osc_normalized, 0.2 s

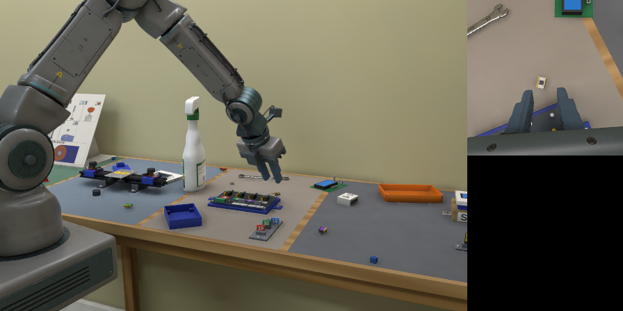R 622 -211 60, 49 -7 -87, -13 -99 0, 28. Base. Camera -357 -737 382, 81 53 -23, 55 -84 -1

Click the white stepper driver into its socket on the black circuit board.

[0.033, 0.009, -0.016, -0.017, -0.112, -0.086, 0.48, 0.000, 0.000, 0.000]
